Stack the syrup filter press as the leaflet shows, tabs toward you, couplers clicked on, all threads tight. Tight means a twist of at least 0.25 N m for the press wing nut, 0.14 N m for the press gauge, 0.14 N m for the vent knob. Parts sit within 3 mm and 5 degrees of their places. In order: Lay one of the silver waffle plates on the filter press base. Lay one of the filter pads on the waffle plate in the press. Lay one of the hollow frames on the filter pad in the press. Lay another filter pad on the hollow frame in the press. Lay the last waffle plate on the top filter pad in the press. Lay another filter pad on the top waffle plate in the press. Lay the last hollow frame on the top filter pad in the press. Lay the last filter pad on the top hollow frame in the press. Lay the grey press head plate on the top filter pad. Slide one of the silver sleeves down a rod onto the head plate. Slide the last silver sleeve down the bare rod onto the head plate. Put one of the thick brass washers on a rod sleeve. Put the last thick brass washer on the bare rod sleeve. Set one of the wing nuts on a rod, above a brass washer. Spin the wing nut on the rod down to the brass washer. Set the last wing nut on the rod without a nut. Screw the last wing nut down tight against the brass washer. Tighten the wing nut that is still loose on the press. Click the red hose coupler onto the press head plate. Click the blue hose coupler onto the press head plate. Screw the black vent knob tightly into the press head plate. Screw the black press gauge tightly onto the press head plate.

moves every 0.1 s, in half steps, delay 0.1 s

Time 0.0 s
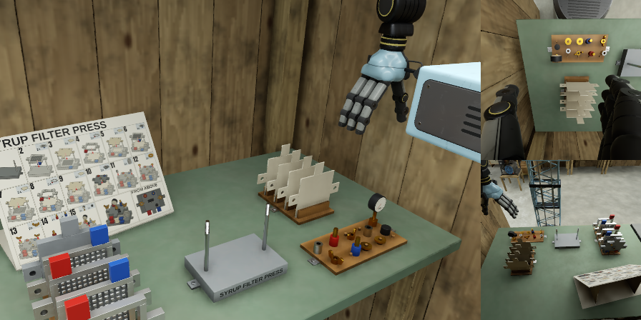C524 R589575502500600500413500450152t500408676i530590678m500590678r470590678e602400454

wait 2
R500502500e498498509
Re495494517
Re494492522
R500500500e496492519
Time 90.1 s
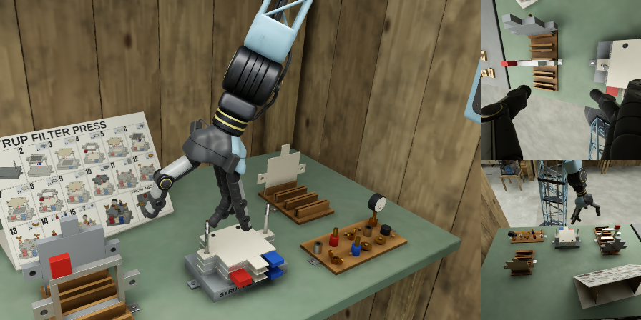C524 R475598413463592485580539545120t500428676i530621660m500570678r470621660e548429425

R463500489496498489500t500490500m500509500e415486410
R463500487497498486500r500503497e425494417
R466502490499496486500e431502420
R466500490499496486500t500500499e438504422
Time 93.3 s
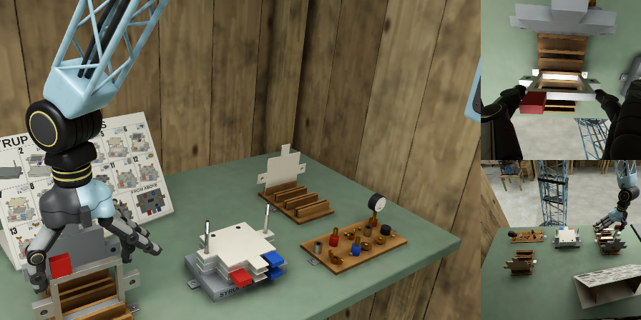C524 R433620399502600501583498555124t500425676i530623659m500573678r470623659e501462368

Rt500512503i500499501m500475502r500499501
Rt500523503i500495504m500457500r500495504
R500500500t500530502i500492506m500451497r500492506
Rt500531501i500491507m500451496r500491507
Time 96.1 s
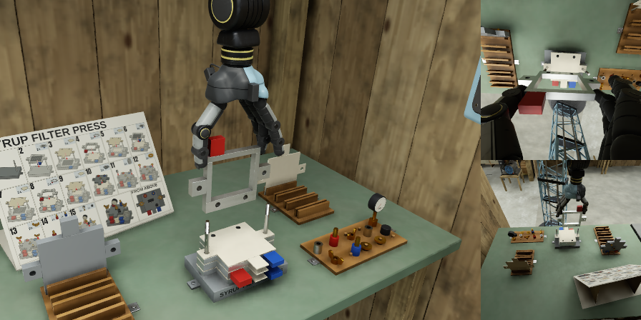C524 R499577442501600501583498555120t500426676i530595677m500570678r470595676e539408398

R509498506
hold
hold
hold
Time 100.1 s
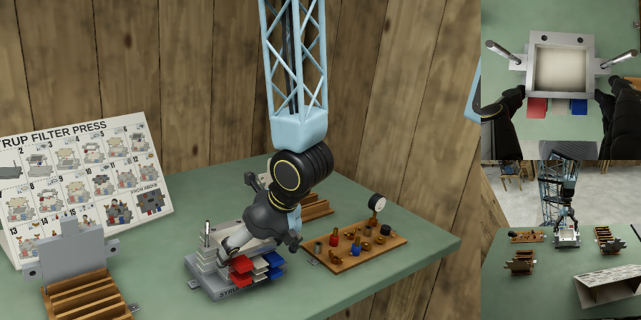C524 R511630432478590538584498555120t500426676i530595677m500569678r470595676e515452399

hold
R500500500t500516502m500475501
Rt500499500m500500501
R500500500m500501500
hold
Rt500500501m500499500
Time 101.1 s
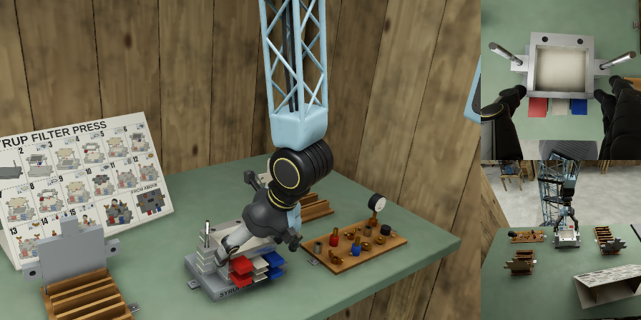C524 R510628432478590538584498555130t500421676i530598675m500575678r470598675e515451399

R502406502t500518503i500507496m500466500r500507496
R504394511498500498500t500496499i500509493m500507499r500509493
R508398529497500496500t500493498m500517499
R514424562493500495500t500495497m500514498
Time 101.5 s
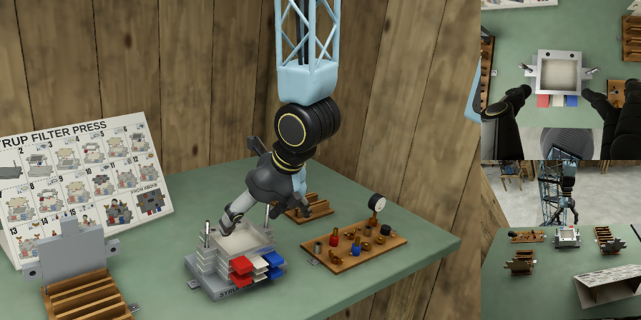C524 R511608433478590537584498555107t500427678i530620661m500558680r470620661e521433396

R522456592488500492500t500505498m500498499
R526482615484500491500t500510499m500492499
R527494621484500491500t500511500m500490500
R530498623484500491500t500511500m500489500
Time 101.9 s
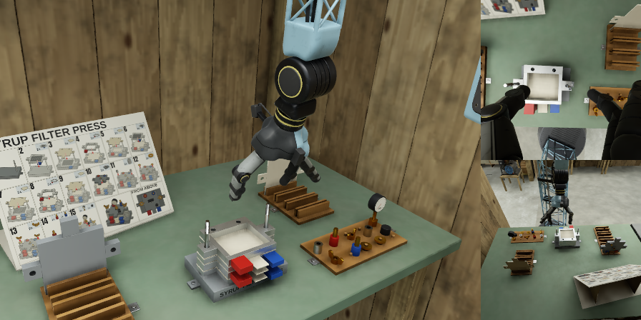C524 R515600453483594530584498555106t500431676i530625657m500560678r470625657e535421407

R530500625484498491500t500509500m500489500
R531500626484498491500t500508500m500488500
R531500626484500491500t500507500m500488500e581534582
R528500625484500491500t500508500m500488500e576544579
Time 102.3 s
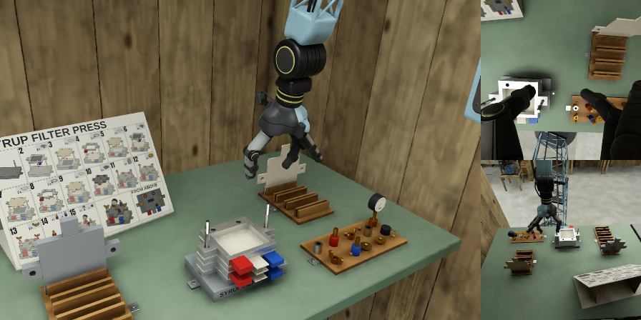C524 R522600479490598518583498556082t500441676i530625657m500546678r470625657e551424426

R531500626484500491500t500509500m500489500e567554571
R529500627484500493500t500509500m500495500
R528502623484500493500t500510500m500496500
R526500615486500492500t500511500
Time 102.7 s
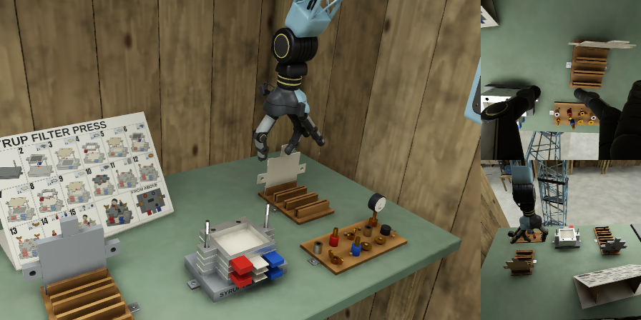C524 R529600509498600505583499556060t500452676i530625657m500535678r470625657e568440444

R526500605488500492500t500512500
R522502593491500494500t500505499i500499501m500491498r500499501
R518502584491500494500t500511497i500496503m500481495r500496504
R517502576493500495500t500502500i500500499m500502501r500500499
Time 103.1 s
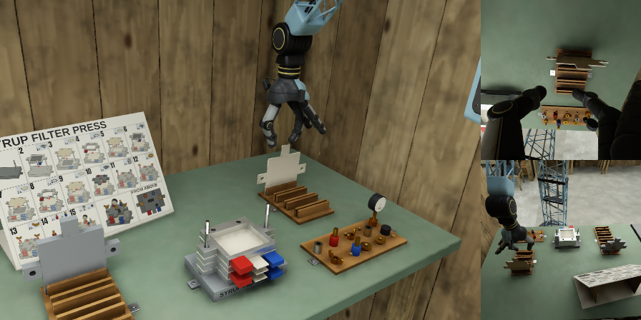C524 R534601530503600496583500556040t500462675i530623659m500525676r470623658e572459451

R515502566493500495500t500502501i500502498m500508502r500501499
R510502553495500497500
R506500533498500498500
R503500514
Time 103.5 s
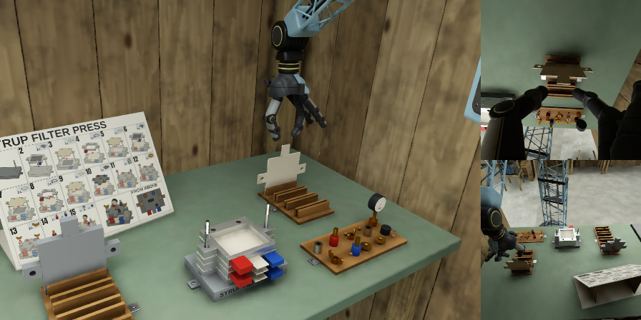C524 R536601540506599491583500556045t500464676i530625656m500532678r470625657e574473454

hold
hold
R502512500t500501500
R504526499t500503500m500498500
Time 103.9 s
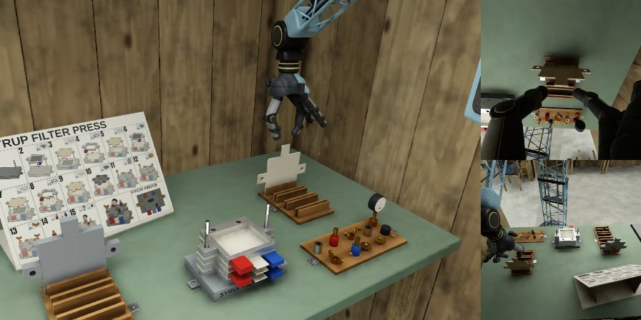C524 R536601541506599491583500556046t500464676i530625657m500533678r470625657e574476454

R504542497t500503499i500499501m500496499
R504548497t500507498i500495505m500491498r500496503
R502546498t500502500i500499500m500498500r500500499
R500534500t500505499i500499500m500495499r500499500
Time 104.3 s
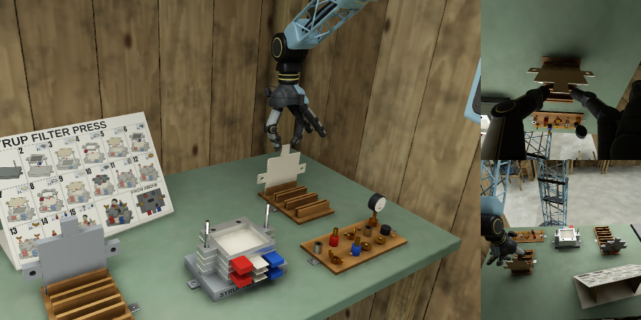C524 R537610541506599491583500556035t500469675i530623659m500527677r470622659e574483454

R500520500t500500501i500503497m500501501r500503498
Rt500503501m500498501
Rt500504500i500502499m500497501
Rt500505500
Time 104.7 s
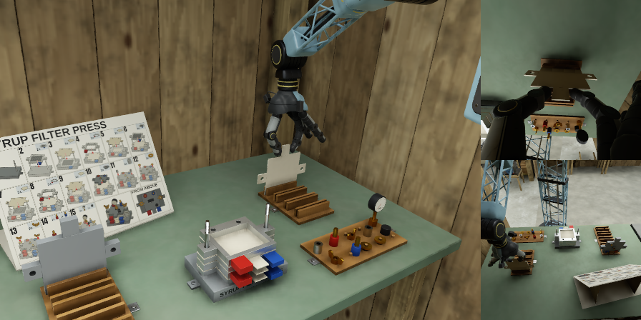C524 R537614541506599491583500556031t500471676i530625656m500526678r470625657e574488454

R502500500500500498500t500505500m500495500
Rt500509497i500497502m500486495r500498502
Rt500518493i500494505m500472488r500495505
R500496500t500521491i500493506m500468485r500491508
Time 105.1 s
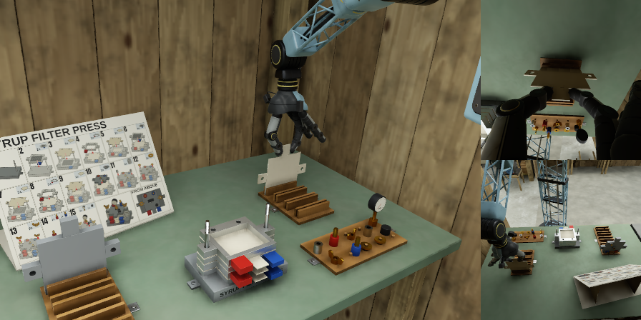C524 R537614541507599491583499556027t500474676i530623658m500524678r470624658e574488454

R500484500t500519492i500492506m500471487r500491507
R500464500t500519493i500492506m500470487r500492506
R500438500i500492506r500492506
R500414500i500492505r500492505
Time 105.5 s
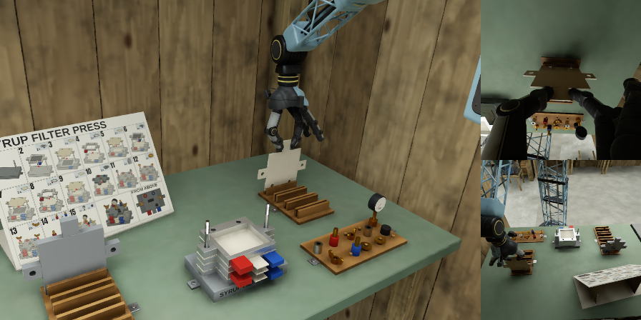C524 R537609541507599491583499556025t500475675i530614666m500524678r470613666e573484454

R500394500i500492505r500493505
R501386496500500500500i500492505e513400495
R502392487502500502500t500518493i500492505r500496502e514390489
R502404477505500503500i500492504r500501499e511386482
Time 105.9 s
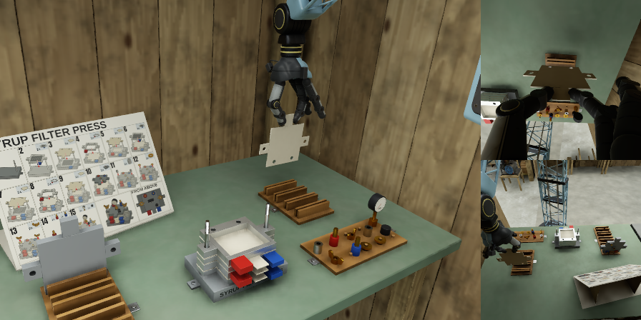C524 R537587540506600492583499556025t500475675i530604672m500524678r470606671e575464453

R499432464507500505500i500495502r500502499
R498464449510500508500i500497501r500498501
R500484439512500510500i500496501r500497502
R502490435514500511500r500499501
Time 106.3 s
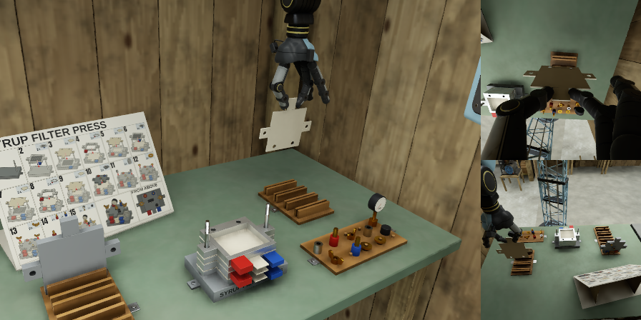C524 R537574530500600501583499556025t500475675i530596675m500524678r470604673e578435446

R500500425516500511500i500498501r500499500
R501510418519500513500r500501499
R499514413521500514500
R500514406523500516500r500497501
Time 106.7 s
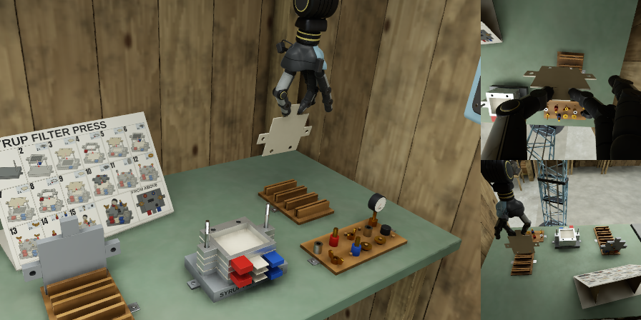C524 R537575516492599513583499556025t500475675i530595676m500524678r470604672e579422440

R499516398523500516500
R498518394524500518500
R498520396526502517500r500495502
R500520396526502517500e457486468
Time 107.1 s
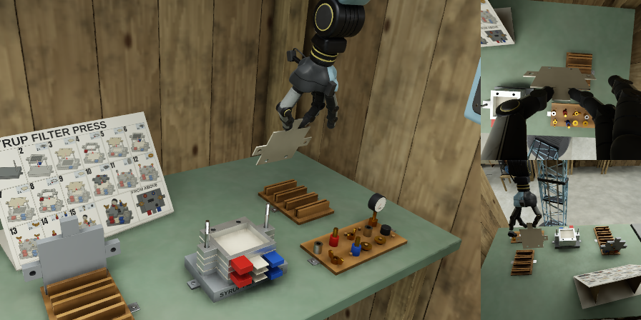C524 R536579492479592533583499555025t500475675i530594676m500524678r470599674e576409430

R498520396526500517500r500495502e452500475
R497520399525500515500
R499520402525500515500
R499520402525500515500
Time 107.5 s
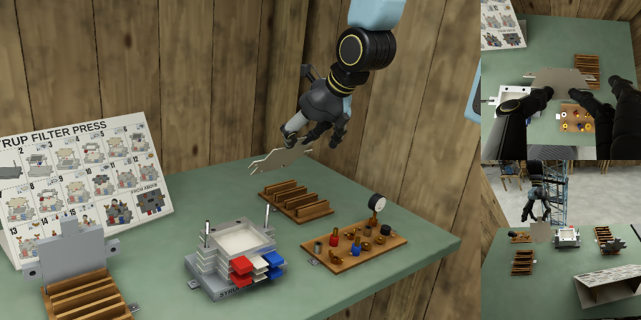C524 R536583473470583547583499555025t500475675i530594676m500524678r470595676e568409426

R500522404524500518500
R496522403524500518500e435580511
R496522405526500517500e422596507
R494522407525500515500e422610505
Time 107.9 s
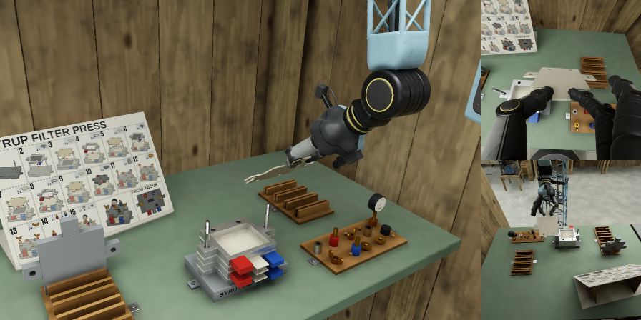C524 R536586453460569560583500555025t500475675i530594676m500524678r470595676e556421427

R495524411523500516500e423624501
R483530412521500514500e423630492
R466540411521500514500e419640481
R453548413518500511500e423634468
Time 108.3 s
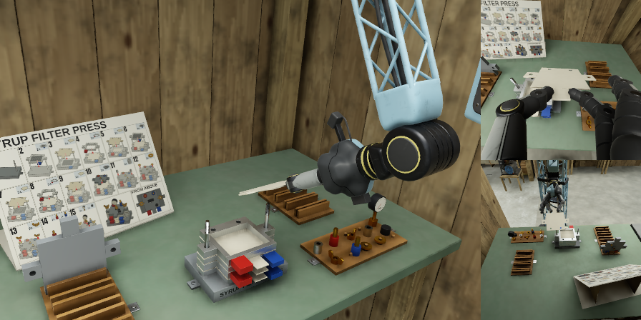C524 R533591434454555570583499555025t500475675i530594676m500524678r470595676e540444426

R443552426512500508500e436610462
R444546444507502507500
R458534463505500505500
R475520478
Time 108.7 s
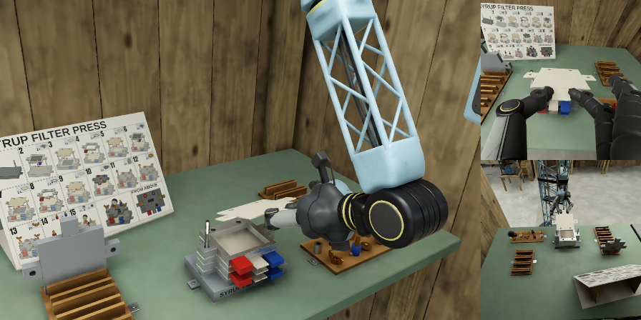C524 R522600419452546574584499555025t500475675i530594676m500524678r470595676e526466419

R490508492
hold
hold
R494504509502500502500
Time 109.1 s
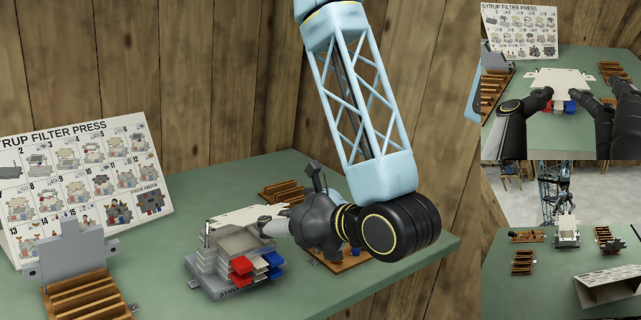C524 R520602418451545574583499555025t500475675i530594676m500524678r470595676e524470417

R485508519507502505500
R479512529509504506500
R476514533511504506500
R477516531509502504500
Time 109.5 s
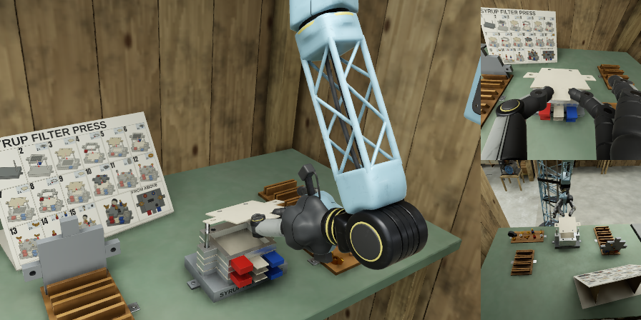C524 R516603422451540577584499554025t500475675i530594676m500524678r470595676e524473417

R484518523507500503500
R492520514505500503500e493524493
R497520505
R501512496
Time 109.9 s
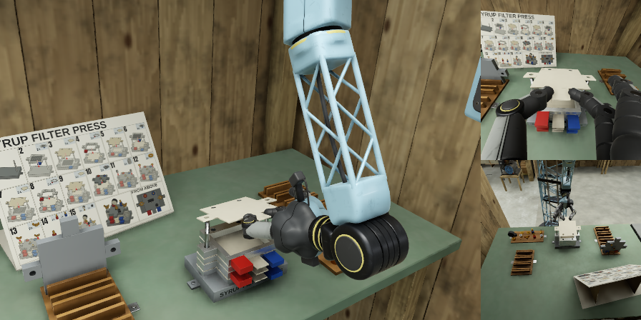C524 R513608427450535580585498553025t500475675i530594676m500524678r470595676e523479416

R505504493
R507500493
R507502493
R503504495
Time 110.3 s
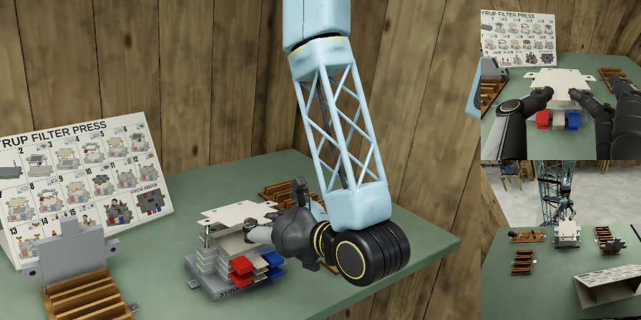C524 R514609425451535580585498553025t500475675i530594676m500524678r470595676e523480416

R502506498
R500508500
R500510502
R500510502
